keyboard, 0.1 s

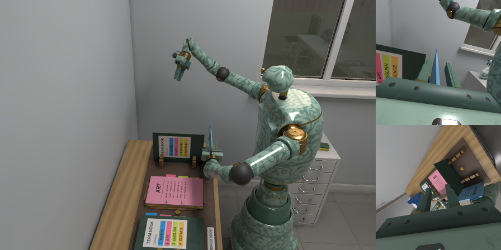R -38 692 1654, -29 82 -49, 43 57 70, 34. L 167 962 1375, 5 -10 99, 100 0 -5, 34. Base. Camera 1193, 2 52 85, 100 -3 0

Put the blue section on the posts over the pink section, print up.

L> f11
